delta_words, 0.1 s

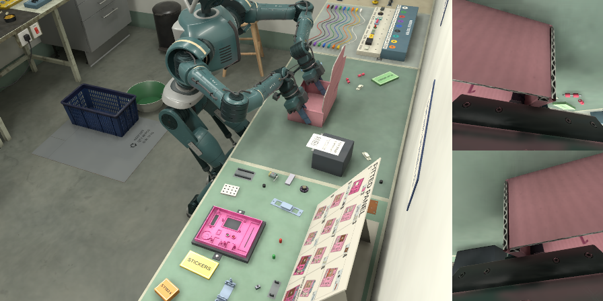R 257 1058 1322, 52 82 -24, 43 0 90, 9. L 350 1059 1509, 52 82 -24, 42 0 91, 10. Base. Camera 1082, -4 67 74, 100 6 0

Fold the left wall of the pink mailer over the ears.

R right 2 down 4 tipaway 0 close 3 L down 12 near 2 tipaway 0 close 2 B500500500
